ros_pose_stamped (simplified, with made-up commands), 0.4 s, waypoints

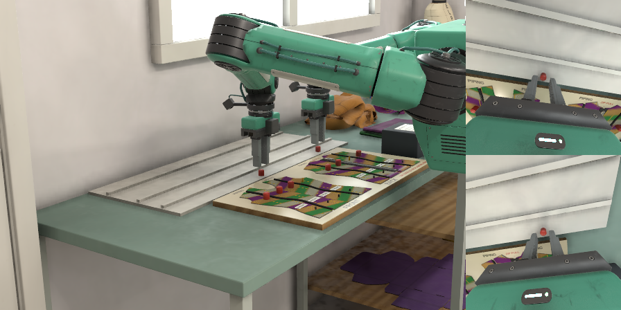R 555 -255 47, 0 0 -100, -9 -100 0, 25. L 580 35 48, 1 1 -100, -8 -100 -1, 25. Base. Camera -311 1580 532, 52 -82 -25, -85 -53 -2
right_pose: {position: {x: 0.5551, y: -0.2546, z: 0.0471}, orientation: {x: 0.999, y: -0.043, z: -0.002, w: 0.000}}
right_gripper: {position: 0.0250}
left_pose: {position: {x: 0.5795, y: 0.0345, z: 0.0478}, orientation: {x: -0.999, y: 0.041, z: -0.004, w: 0.004}}
left_gripper: {position: 0.0250}
base: {forward: 0.0000, left: 0.0000, turn_left: 0.000}

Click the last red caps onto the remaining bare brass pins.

right_pose: {position: {x: 0.5545, y: -0.2547, z: 0.0246}, orientation: {x: 0.999, y: -0.043, z: -0.001, w: 0.000}}
left_pose: {position: {x: 0.5786, y: 0.0342, z: 0.0253}, orientation: {x: -0.999, y: 0.041, z: -0.004, w: 0.004}}
